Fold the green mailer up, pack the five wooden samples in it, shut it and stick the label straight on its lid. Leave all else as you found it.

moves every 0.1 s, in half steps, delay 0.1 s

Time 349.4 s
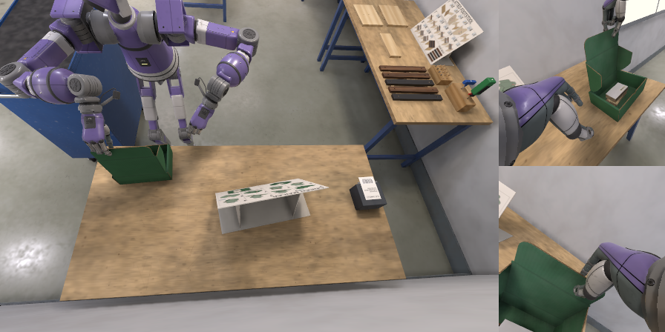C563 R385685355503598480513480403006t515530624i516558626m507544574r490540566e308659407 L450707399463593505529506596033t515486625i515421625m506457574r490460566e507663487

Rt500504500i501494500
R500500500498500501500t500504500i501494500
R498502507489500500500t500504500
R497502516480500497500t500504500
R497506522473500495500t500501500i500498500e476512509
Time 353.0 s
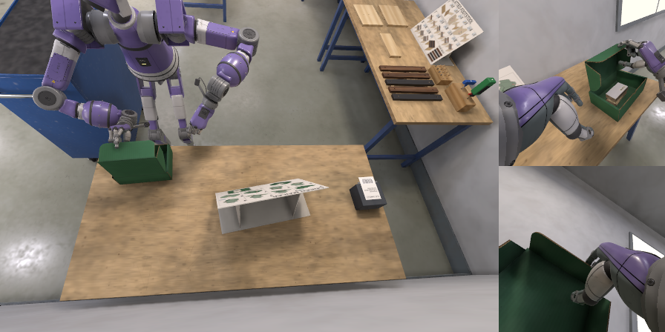C563 R383707368514517403502402483038t515514624i515590621m507543571r490541563e307693417 L450707399463593505529506596033t515486625i515421625m506457574r490460566e507663487

Rt500496500i501506500r500499502
Rt500501500i500499503m500500501
R499492504503500501500i500495504
R500478511511500502500i500491504
R497460516522500503500i500490503
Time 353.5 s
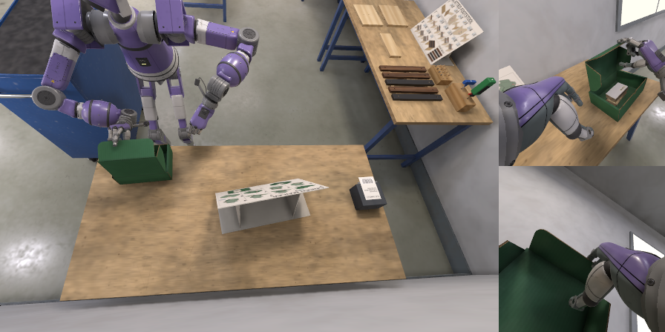C563 R383706369514519403503402481048t515508624i515598623m507543574r490540566e306692417 L450707399463593505529506596033t515486625i515421625m506457574r490460566e507663487

R496442523529500504500i500491502e474462492
R496434518534500505500i500494501e478452487
R499434504536500506500e484448486
R502436493536500506500i500498500e491446486
R502436489536500506500e495444485
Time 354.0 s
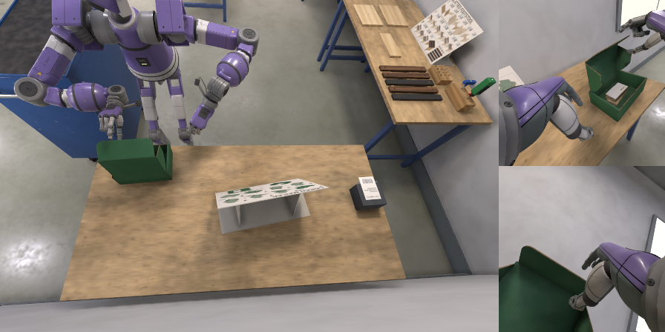C563 R382690373512548413507412453042t515508624i515587625m507543574r490540566e300682415 L450707399463593505529506596033t515486625i515421625m506457574r490460566e507663487

R502440482538500505500e498444484
R504452475538500505500e502446487
R505458466538500505500
R507466459538500505500
R509478454539500507500
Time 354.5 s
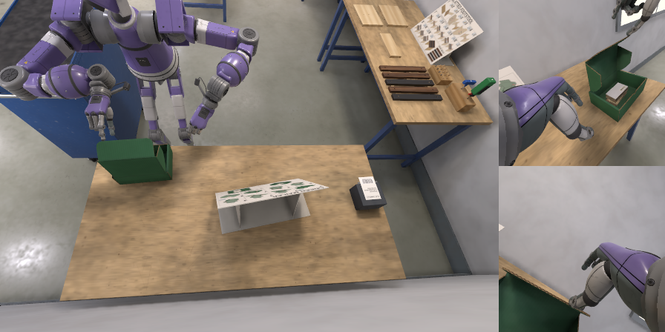C563 R383678367509575435510434425042t515508624i515586625m507543574r490540566e300667411 L450707399463593505529506596033t515486625i515421625m506457574r490460566e507663487

R508490452536498506500
R507508449537498503500
R507528444538500505500e524486489
R508536450534500505500
R506532464525500504500
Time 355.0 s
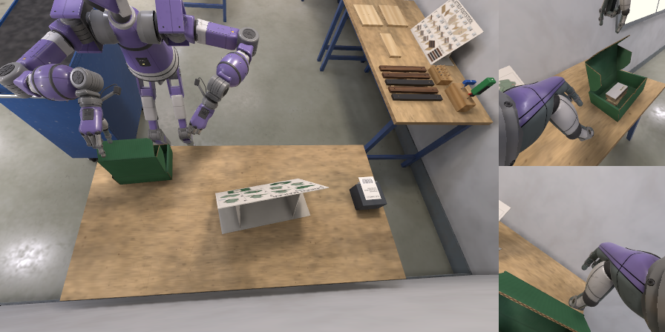C563 R385680354505594465513465407042t515508624i515586625m507543574r490540566e305660408 L450707399464593505529506596033t515486625i515421625m506457574r490460566e507663487

R503522478513500502500
R500510489504500501500
hold
hold
R509524512t501502500i500497500
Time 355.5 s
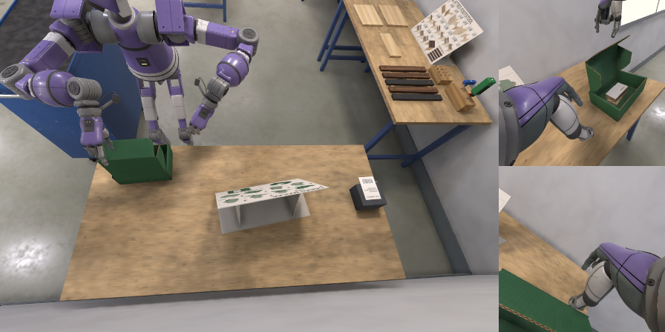C563 R385684350504597474514474404042t515508624i515586625m507543574r490540566e309661407 L450707399463593505529506596033t515486625i515421625m506457574r490460566e507663487

R513546523503502501500t501507500i500491500
R508552535510502503500t500511500i500488500
R498544541518500502500t500510500i500495500
R494546536522500503500t500502500i500495500e494510502
R494550525525500504500t500501500e500508500
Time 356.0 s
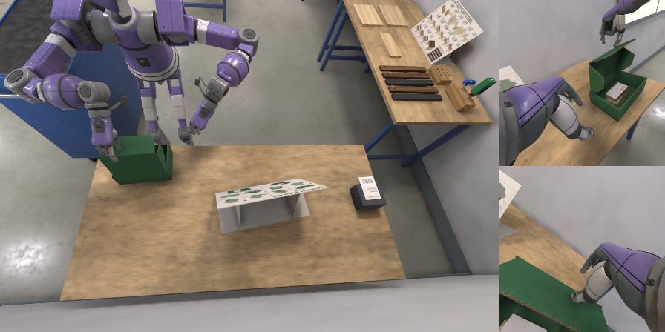C563 R387695358503599483514483402025t515520624i515576625m507543574r490540566e309665407 L450707399463593505529506596033t515486625i515421625m506457574r490460566e507663487

R498550518525500504500i500496500
R497548516520500503500t500506499i501492499m500500498r500501498
R496542525507500502500t501511498i501488498m500500497r500500497
R493538534492500501500t500501500i499502500m500500501r500500501
R491536539478500497500t501497502i499507501
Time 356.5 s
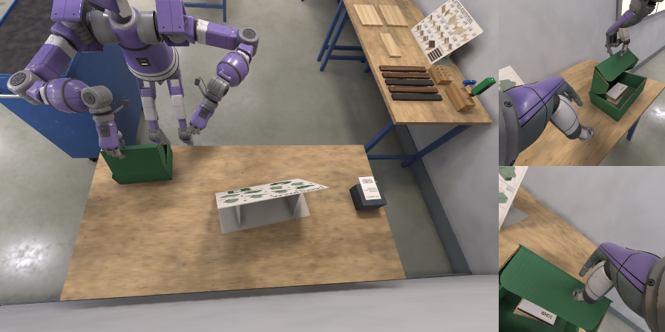C563 R386705366501600497514497401014t515525623i516565624m507543572r490540564e309668408 L450707399463593505529506596033t515486625i515421625m506457574r490460566e507663487

R493532539468500494500t500495502i499508501
R493532541462500495500t500497501i499504500
R495530538464500496500i500502500e484530514
R498520524478500497500
R498510507i500499500
